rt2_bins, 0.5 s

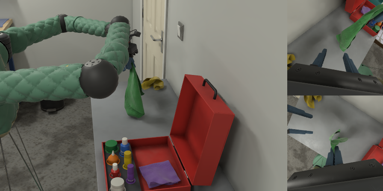R 702 36 277, 18 18 -97, 71 -71 0, 2. L 721 180 214, 31 -54 -78, -87 -50 0, 54. Base. Camera 531 -1376 831, 15 88 -45, 99 -17 1

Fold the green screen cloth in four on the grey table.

0 126 121 170 101 155 126 254 99 138 105 81 101 122 109 128 128 128
